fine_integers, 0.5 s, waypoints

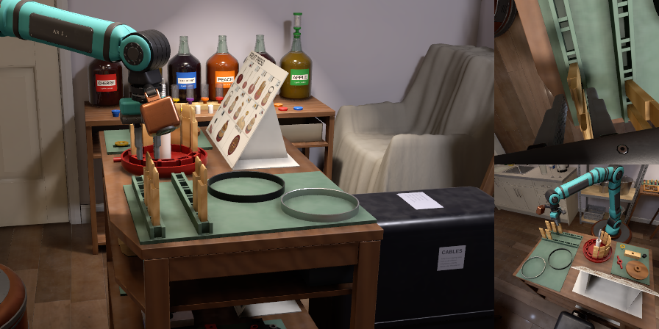R 540 -540 150, 0 0 -100, 99 -13 0, 26. Camera 155 -1996 594, 37 88 -30, 92 -39 1
53951,-53974,15015,-23627,-20683,30,2575

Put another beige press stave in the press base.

53907,-53954,13043,-23612,-20671,59,0
